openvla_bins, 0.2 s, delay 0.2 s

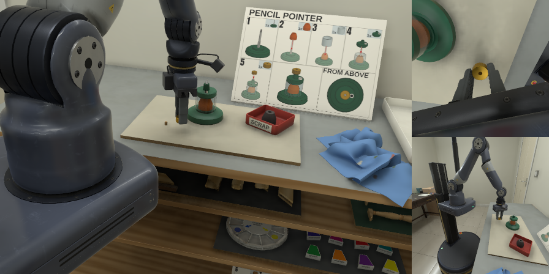R -62 -52 931, -5 88 47, 28 46 -84, 27. Base. Camera 451, 5 -88 -47

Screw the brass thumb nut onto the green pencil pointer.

131 103 116 128 108 118 1 128 128 128
